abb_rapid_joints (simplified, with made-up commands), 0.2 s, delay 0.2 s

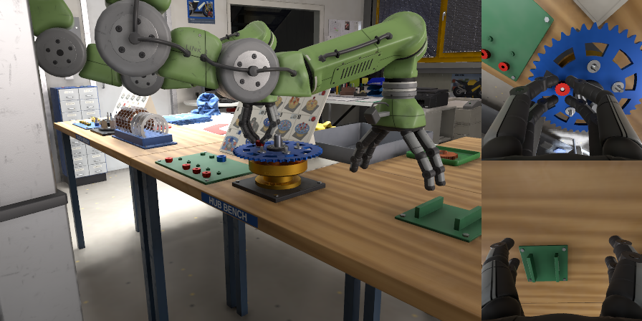R joints 28 -15 77 43 132 132 23, 459 -402 961, 0 -1 -100, 16 99 -1, 126, tips 19 -81 143, 18 80 143, -18 81 143, -18 -81 143. L joints -26 5 56 50 56 -143 -160, 511 -11 982, 0 0 -100, 46 -89 0, 10, tips 18 13 147, 18 -13 147, -18 -13 146, -18 13 146. Torso joints 793. Base. Camera -272 -695 1183, 70 67 -25, 69 -72 -3
T_ROB_R: MoveAbsJ [28.3,-14.8,76.7,43.0,131.5,131.8,22.8], v10, fine, tool0;
T_ROB_R: g_MoveTo 126.1;
T_ROB_R: Set_thumb [18.7,-80.7,142.7];
T_ROB_R: Set_index [18.4,80.2,142.6];
T_ROB_R: Set_middle [-18.4,81.1,142.6];
T_ROB_R: Set_ring [-18.4,-80.7,142.6];
T_ROB_L: MoveAbsJ [-25.9,4.6,56.0,50.0,56.3,-143.3,-160.5], v10, fine, tool0;
T_ROB_L: g_MoveTo 9.8;
T_ROB_L: Set_thumb [18.4,13.1,146.7];
T_ROB_L: Set_index [18.4,-12.8,146.7];
T_ROB_L: Set_middle [-18.4,-12.9,146.4];
T_ROB_L: Set_ring [-18.4,13.4,146.4];
Set_torso [793.4];
Set_base [0.0,0.0,0.0];

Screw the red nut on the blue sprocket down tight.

T_ROB_R: Set_thumb [18.7,-81.2,142.8];
T_ROB_R: Set_index [18.4,80.9,142.4];
T_ROB_R: Set_middle [-18.4,80.7,142.6];
T_ROB_R: Set_ring [-18.4,-80.5,143.1];
T_ROB_L: MoveAbsJ [-25.8,2.9,73.0,36.9,60.2,-148.2,-127.2], v400, fine, tool0;
T_ROB_L: g_MoveTo 29.8;
T_ROB_L: Set_thumb [18.4,23.1,146.7];
T_ROB_L: Set_index [18.4,-22.8,146.7];
T_ROB_L: Set_middle [-18.4,-22.9,146.4];
T_ROB_L: Set_ring [-18.4,23.2,146.4];
Set_base [-0.1,-0.1,0.0];
